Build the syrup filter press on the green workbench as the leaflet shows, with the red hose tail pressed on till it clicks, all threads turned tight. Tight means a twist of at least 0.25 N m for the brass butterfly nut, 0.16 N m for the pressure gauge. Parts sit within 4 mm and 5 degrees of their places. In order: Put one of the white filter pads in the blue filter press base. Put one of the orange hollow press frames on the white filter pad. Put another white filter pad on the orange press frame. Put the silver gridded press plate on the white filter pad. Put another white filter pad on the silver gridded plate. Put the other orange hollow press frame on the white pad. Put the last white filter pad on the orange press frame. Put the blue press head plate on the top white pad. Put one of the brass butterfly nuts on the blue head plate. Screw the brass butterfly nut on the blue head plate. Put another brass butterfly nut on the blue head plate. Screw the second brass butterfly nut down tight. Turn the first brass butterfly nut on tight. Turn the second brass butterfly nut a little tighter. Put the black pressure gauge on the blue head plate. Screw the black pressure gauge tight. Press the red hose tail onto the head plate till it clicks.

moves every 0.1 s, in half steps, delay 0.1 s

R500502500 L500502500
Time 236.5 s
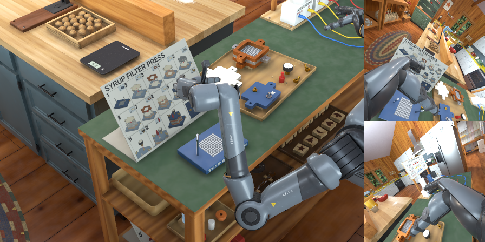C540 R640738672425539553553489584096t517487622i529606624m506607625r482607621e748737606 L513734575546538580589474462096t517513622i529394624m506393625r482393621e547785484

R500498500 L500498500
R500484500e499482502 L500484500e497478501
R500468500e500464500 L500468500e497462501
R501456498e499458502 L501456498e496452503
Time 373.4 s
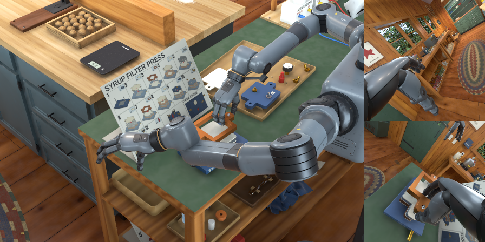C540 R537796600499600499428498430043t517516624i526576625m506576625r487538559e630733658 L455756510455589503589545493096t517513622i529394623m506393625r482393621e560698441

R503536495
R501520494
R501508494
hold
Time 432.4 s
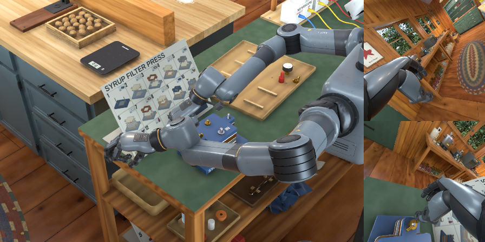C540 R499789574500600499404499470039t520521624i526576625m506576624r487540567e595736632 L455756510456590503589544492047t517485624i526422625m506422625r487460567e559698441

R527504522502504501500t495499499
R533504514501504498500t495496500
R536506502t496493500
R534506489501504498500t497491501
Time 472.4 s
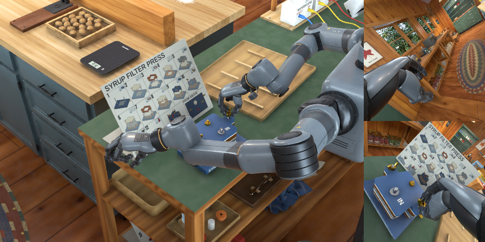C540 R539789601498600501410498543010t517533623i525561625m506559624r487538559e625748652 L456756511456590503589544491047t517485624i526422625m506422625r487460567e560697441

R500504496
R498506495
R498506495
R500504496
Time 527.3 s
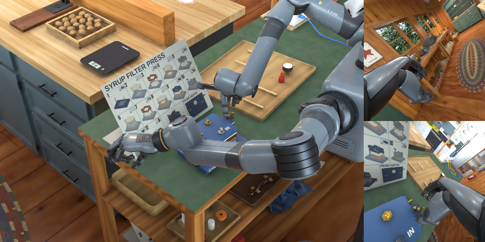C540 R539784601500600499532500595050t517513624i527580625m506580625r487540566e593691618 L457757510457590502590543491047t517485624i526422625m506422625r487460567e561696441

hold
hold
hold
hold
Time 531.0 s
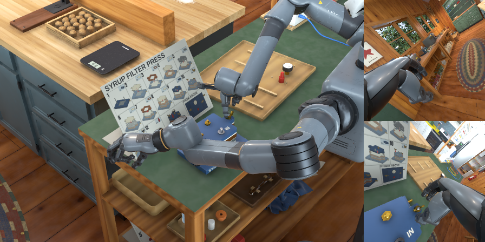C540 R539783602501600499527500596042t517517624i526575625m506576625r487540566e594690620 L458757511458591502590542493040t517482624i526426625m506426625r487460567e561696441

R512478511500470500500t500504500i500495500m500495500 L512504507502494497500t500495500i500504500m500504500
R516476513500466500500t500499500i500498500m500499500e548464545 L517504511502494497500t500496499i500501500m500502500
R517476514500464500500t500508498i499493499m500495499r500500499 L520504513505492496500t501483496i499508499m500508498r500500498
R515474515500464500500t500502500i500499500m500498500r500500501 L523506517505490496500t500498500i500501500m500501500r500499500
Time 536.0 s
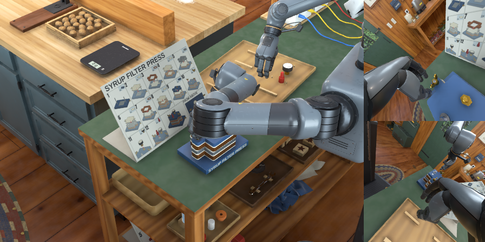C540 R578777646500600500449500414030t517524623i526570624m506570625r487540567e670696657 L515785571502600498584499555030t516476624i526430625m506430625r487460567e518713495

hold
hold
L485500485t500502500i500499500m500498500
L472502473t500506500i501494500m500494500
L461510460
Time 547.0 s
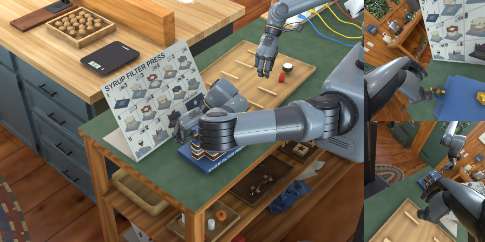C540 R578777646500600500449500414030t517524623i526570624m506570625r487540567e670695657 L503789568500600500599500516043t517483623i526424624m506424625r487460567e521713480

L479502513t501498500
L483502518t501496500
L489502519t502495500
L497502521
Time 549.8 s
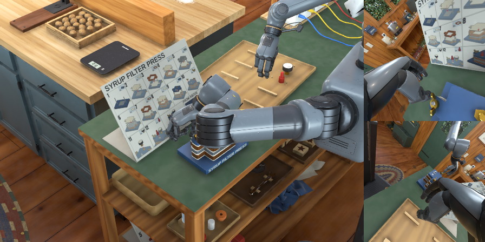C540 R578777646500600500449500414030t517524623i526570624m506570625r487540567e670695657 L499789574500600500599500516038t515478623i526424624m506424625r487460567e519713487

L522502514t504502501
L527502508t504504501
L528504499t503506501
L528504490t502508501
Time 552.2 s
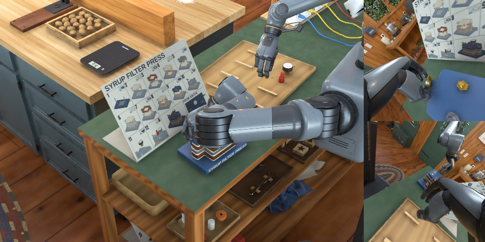C540 R578777646500600500449500414030t517524623i526570624m506570625r487540567e670695657 L511791573500600500599500511031t517477624i526429624m506431625r487460567e520714486

Lt500498500i500501500m500501500
Lt501489497i500505499m500505498r500500498
Lt500498500i500501500m500502500r500500501
Lt501495500i499506500m500503499r500500499
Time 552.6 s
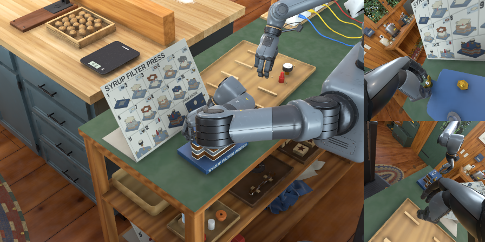C540 R578777646500600500449500414030t517524623i526570624m506570625r487540567e670695657 L511791573500600500599500511020t517471622i525434624m506435624r487460566e520714485

Li499506500m500501500
Lt502489500i499506500
Lt501489500i499507500
Lt501489500
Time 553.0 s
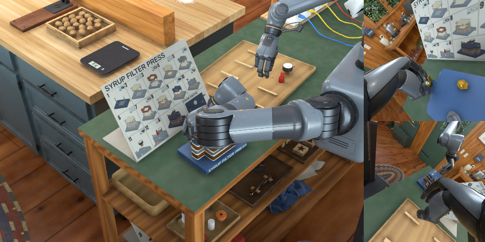C540 R578777646500600500449500414030t517524623i526570624m506570625r487540567e670695657 L511791573500600500599500511015t518468624i525438625m506436624r487460565e520714485

L498502495t502485498
Lt503480495i499509498
Lt504476493
hold
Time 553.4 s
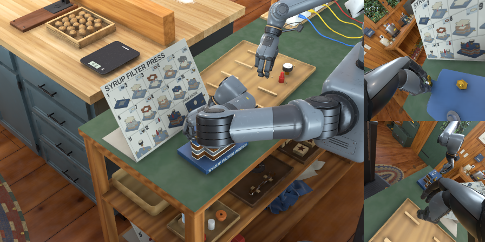C540 R579777646500600500449500414030t517524623i526570624m506570625r487540567e670695657 L512790573500600500599500511012t518465625i525437626m506436623r487460565e520714486

hold
hold
L492506493500516500500
L492506493500530500500
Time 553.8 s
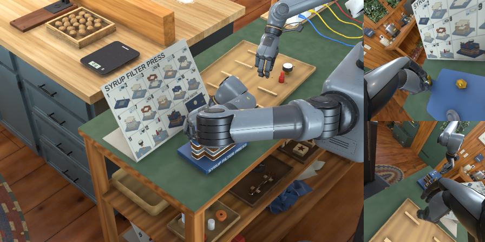C540 R579777646500600500449500414030t517524623i526570624m506570625r487540567e670695657 L512790573500600500600500506011t519464625i525436626m506436623r487460565e520714484

L492506493500536500500
L491506495500536500500
L491506495500536500500
L491506495502538501500e500494509
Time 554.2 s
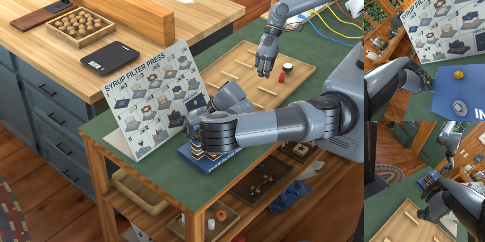C540 R579777646500600500449500414030t517524623i526570624m506570625r487540567e670695657 L512790573500600500597500476011t519464625i525436626m506436623r487460565e522713477

L491506495502538501500
L490506497500536500500
L490506497500536500500
L490506497500536500500
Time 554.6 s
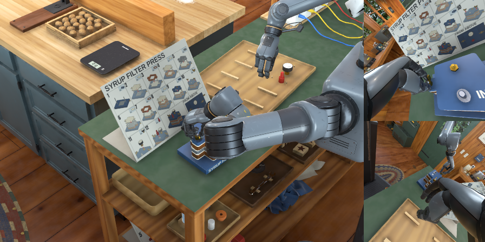C540 R579777646500600500449500414030t517524623i526570624m506570625r487540567e669695657 L511790573500600500587500450012t520464625i525436626m506436623r487460565e525711471

L490506497500538500500
L492506498500538500500
L492506498502536501500
L492506498502536501500
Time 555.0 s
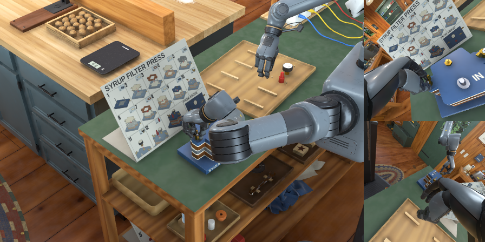C540 R579777646500600500449500414030t517524623i526570624m506570625r487540567e669695657 L511790573499600500570500428012t521464626i525436627m506436623r487460565e528709466

L493506501500538500500
L493506501500538500500
L494508499500538500500
L496508500500536500500
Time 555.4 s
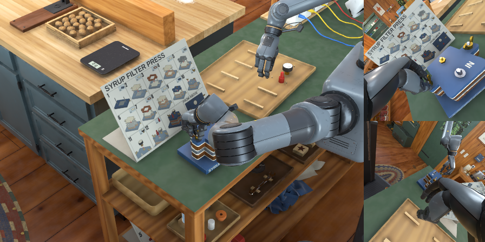C540 R579777646500600500449500414030t517524623i526570624m506570625r487540567e669695657 L510790573499600500547500412012t522464626i525435627m506436623r487460565e530708464

L496506500501522498500
Lt497495497
L497508501500502500500t497497497
Lt496499497
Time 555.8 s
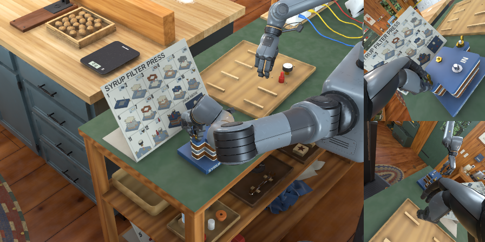C540 R578777646500600500449500414030t517524623i526570624m506570625r487540567e670695657 L510790574500600500542500409014t522467625i525437626m506436623r487460565e530707464

L499506497500504500500t498492495e480496537
L498506495500518500500t499483493
L498504495500530500500t500477492
L498504495500536500500
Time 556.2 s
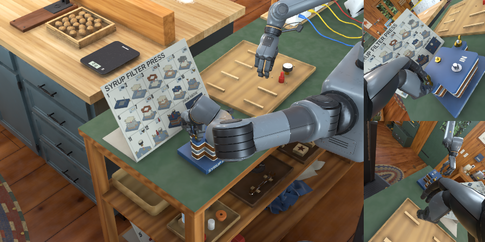C540 R578777646500600500449500414030t517524623i526570624m506570625r487540567e670695657 L510791574500600500528500404013t523466623i525437626m506436623r487460565e530705465

L497504496498538499500
L498504499498538499500t498481493
L498504499497538501500t498483494i499512497
L498504499497538501500
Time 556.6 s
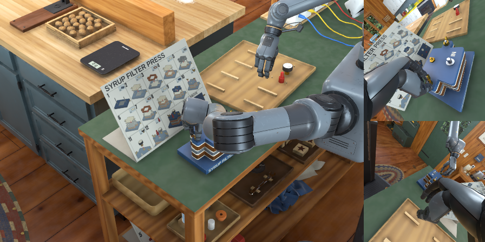C540 R578777646500600500449500414030t517524623i526570624m506570625r487540567e670695657 L510791574500600500504500400013t524465623i525436626m506436623r487460565e529701468

L500504500498538499500
L501504498498540499500t496483494i499512497
L501504498498540499500i499511497
L503504499498540499500
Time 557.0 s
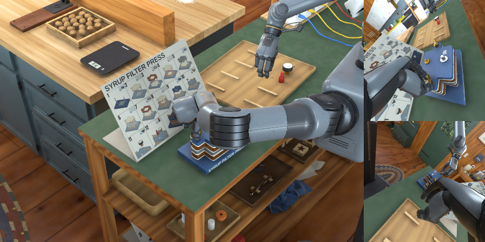C540 R578777646500600500449500414030t517524623i526570624m506570625r487540567e670695657 L509791574499600500477500403013t525465623i525435627m506436623r487460565e527702472

L504504497500536500500e474512554
L504504497500524500500
hold
hold
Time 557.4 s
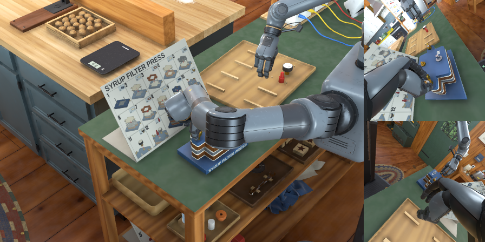C540 R578777646500600500449500414030t517524623i526570624m506570625r487540567e670695657 L509791575499600501461501408013t526465623i525436627m506436623r487460565e525704474

Lt497487496i499509498
L505504496498504499500t498496499i500503499
Lt500501500i500499500m500499500
Lm500498500
Lt499501500i500498500m500497500
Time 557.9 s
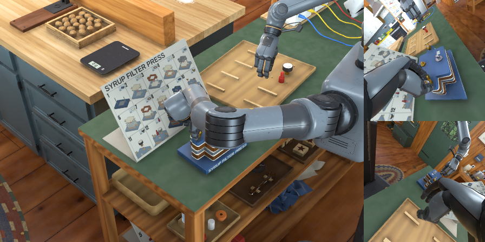C540 R578777646500600500449500414030t517524623i526570624m506570625r487540567e670695657 L509791575499600501461500408016t527468624i525435626m506435623r487460565e525704474

Lt499502500i500497500m500497500
Lt497506499i501492499m500494500
Lt492514500i501485498m500489501r500500501
Lt491516500i501485498m500489501
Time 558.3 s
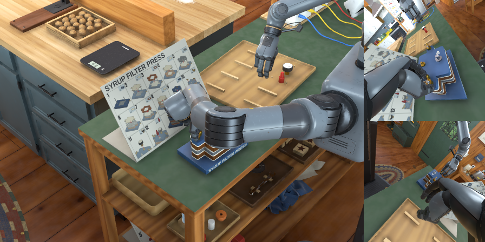C540 R578777646500600500449500414030t517524623i526570624m506570625r487540567e670695657 L510791575500600500460500408028t525473623i526428625m506429624r487460565e525704474

Lt490513500i501489498m500494501
Lt495504500i500500499m500499500
Lt498499500i500505500m500503500
L497500496
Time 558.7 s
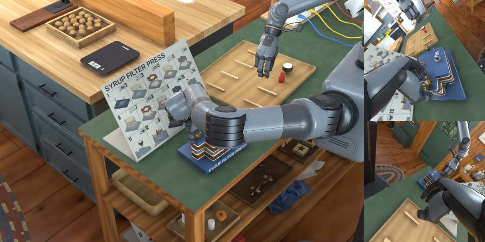C540 R578777646500600500449500414030t517524623i526570624m506570625r487540567e670695657 L510791575500600500460500408044t516483624i526423624m506424624r487460566e525704474

L499494497t501498500
L500486496i500502501
L500474496
L500468496
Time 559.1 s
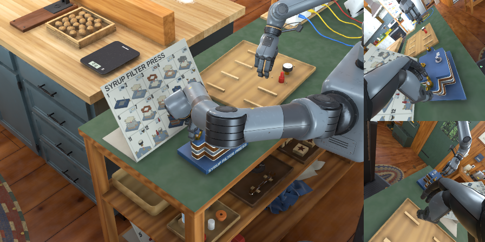C540 R578777646500600500449500414030t517524623i526570624m506570625r487540567e670695657 L510786575500600500460500408041t517482624i526425625m506425624r487460566e526703473

L498478495
hold
hold
hold
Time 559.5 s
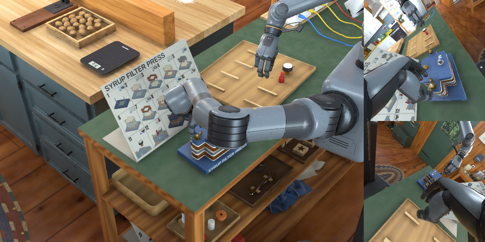C540 R578777646500600500449500414030t517524623i526570624m506570625r487540567e670695657 L510785575500600500460500408040t517482624i526425625m506425624r487460566e526702472

R498500492502496501500 L493496487502494501500
R494500485504494505500 L487490479501486503500
R491502479506494506500 L478482470502478505500
R489502478505492507500 L469476460502470508500
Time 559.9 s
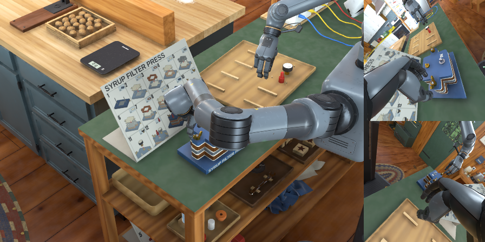C540 R577777645497600502452500412030t517524623i526570624m506570625r487540567e669695657 L507782572497600500469499405040t517482624i526425625m506425624r487460566e529701468

R485502473507488508500 L466474454504466509500
R482502471509486509500 L464474453505464507500
R479502468508486511500 L462474454505464507500
R478502465508486511500 L462474454502464508500
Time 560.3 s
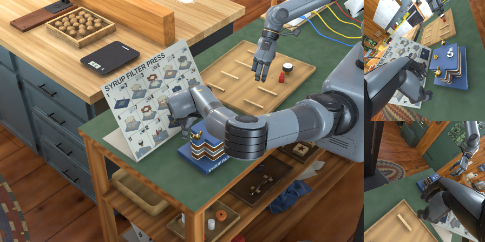C540 R572778638488599507462502407030t517524623i526570624m506570625r487540567e666695658 L498775561490599502500502400040t517482624i526425625m506425624r487460566e538699457

R478504465508484511500 L462472454504464509500
R476504464508482511500e475502504 L463474452507464508500
R475504463506482510500e470502504 L464476450507466508500
R472506459507482508500 L463476452507466508500
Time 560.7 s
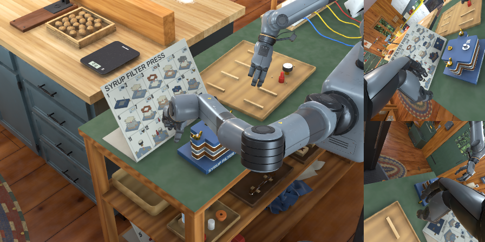C540 R566778631479597510475504403030t517524623i526570624m506570625r487540567e660694658 L490769552483598502527507404040t517482624i526425625m506425624r487460566e546700448

R468506459505480507500 L463478452507464508500
R469506460504480505500 L463480452507464508500
R469508460503480502500 L463480455508466507500
R469508457503480499500 L463480455510466508500
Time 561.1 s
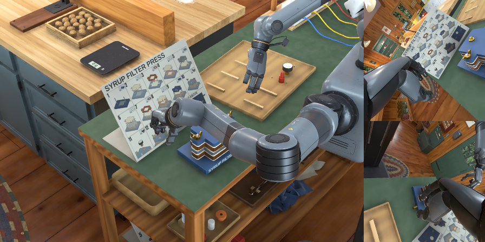C540 R559780623475596509490506401030t517524623i526570624m506570625r487540567e650694658 L482764542476597502551514415040t517482624i526425625m506425624r487460566e553701443

R466508458502480497500e445512499 L464482453511466509500
R466506458501480494500 L463484452511464509500
R468506459500480491500 L463488452510464508500
R470508463499482490500 L464488453511466509500
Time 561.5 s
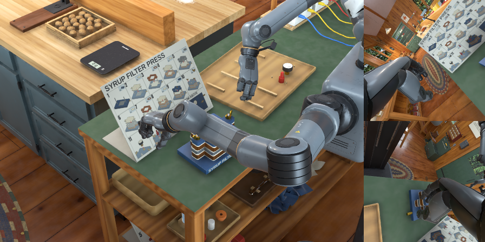C540 R553781615478597506504507400030t517524623i526570624m506570625r487540567e635695656 L475760534470596503569523431040t517482624i526425625m506425624r487460566e558701440

R471508466499482490500 L463488455514466508500e482510508
R473508467500482488500 L463490455514466508500
R473508467499484486500 L463490455514468508500
R473506467499486486500e451528484 L464496453514466508500
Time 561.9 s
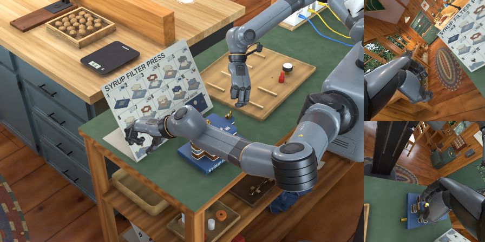C540 R547782609487599502518505402030t517524623i526570624m506570625r487540567e622699653 L467757525464593504582534453040t517482624i526425625m506425624r487460566e561703438

R475506470498486487500e455524482 L463496455514466508500
R476506473500488488500 L465496456514468508500
R482506479500490491500 L467498457514468508500
R487504482499492493500 L469500462515472506500
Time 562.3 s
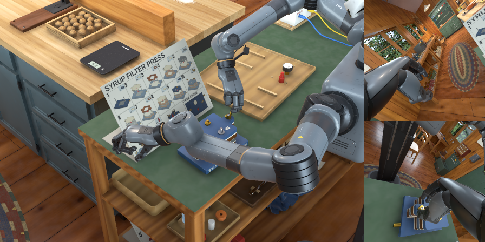C540 R542783603497600501529501404030t517524623i526570624m506570625r487540567e611703647 L458756514457590504589543483040t517482624i526425625m506425624r487460566e561704438

R490504485499494493500 L475500470510480506500
R491504488501494494500 L485502478507486504500
L493502487503492502500
R498500495500500500500
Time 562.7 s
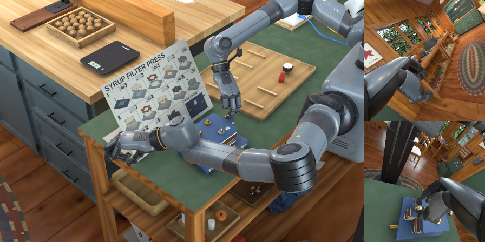C540 R540784601501600501532500405030t517524623i526570624m506570625r487540567e607705644 L455755511455589504589545493040t517482624i526425625m506425624r487460566e560704439

hold
hold
hold
R500502496
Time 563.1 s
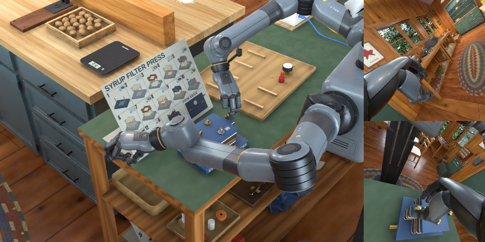C540 R540784601500600500532500405030t517524623i526570624m506570625r487540567e607705644 L455755511455589504589545493040t517482624i526425625m506425624r487460566e560704439

L497506496
hold
hold
hold
R499508497500496500500t500501500m500499499
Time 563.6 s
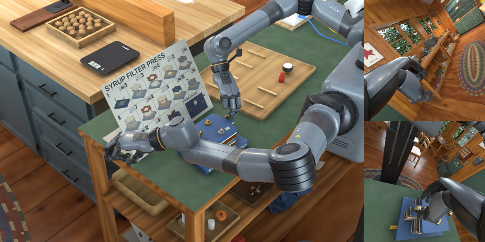C540 R540784601500600500532500405030t517524623i526570624m506570625r487540567e607705644 L455756511455589504589545492040t517482624i526425625m506425624r487460566e560703439

R499518497500492500500t500508499i500497500m500495499r500500499
R499524497500490500500t500502500i500499500m500497499
R500526496500488500500t500506499i500497499m500497499
R500522496500488500500t501515496i499492498m500493498r500500497
